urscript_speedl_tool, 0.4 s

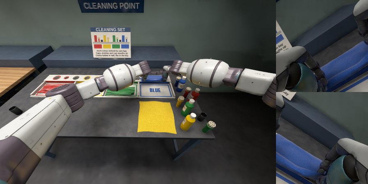R 240 554 715, 0 99 17, 1 -17 99, 0, tips 22 52 151, 29 72 155, 6 69 154. L 58 553 703, 1 99 17, 0 17 -99, 0, tips 22 -55 151, 30 -67 154, 6 -66 154. Base. Head 0 46. Camera 633, 0 72 70, 100 0 0

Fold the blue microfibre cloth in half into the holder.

speedl(in_tool([0.000, -0.030, 0.003, 0.01, 0.00, 0.00]), a=5) # right
rq_move(255) # right
set_thumb([0.000, 0.000, 0.000]) # right
set_index([0.000, 0.000, 0.000]) # right
set_middle([0.000, 0.000, 0.000]) # right
speedl(in_tool([0.001, 0.033, 0.005, -0.02, 0.00, 0.00]), a=5) # left
rq_move(255) # left
set_thumb([0.000, 0.000, 0.000]) # left
set_index([0.000, 0.000, 0.000]) # left
set_middle([0.000, 0.000, 0.000]) # left
set_base([0.000, 0.000, 0.000])
set_head([0.00, 0.00])
